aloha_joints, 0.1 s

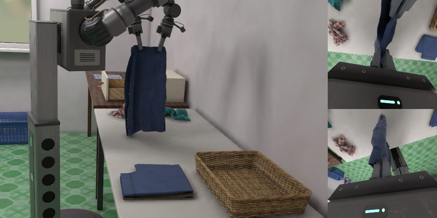R joints 125 11 -110 94 -69 47 17, 470 -64 488, -23 11 -97, -36 -93 -2, 4. L joints 131 1 -92 121 -69 20 15, 379 -20 491, 23 -8 -97, -35 -94 0, 11. Torso joints 852. Base. Camera -469 -1823 666, 47 85 -24, 88 -47 6
[2.285, 0.011, -1.613, 2.114, -1.202, 0.345, 0.259, 0.10, 2.188, 0.189, -1.917, 1.647, -1.196, 0.827, 0.295, 0.04, 0.852, 0.000, 0.000, 0.000]

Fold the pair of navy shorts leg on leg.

[2.287, 0.012, -1.612, 2.115, -1.203, 0.347, 0.260, 0.07, 2.190, 0.189, -1.917, 1.648, -1.196, 0.826, 0.296, 0.04, 0.852, 0.000, 0.000, 0.000]
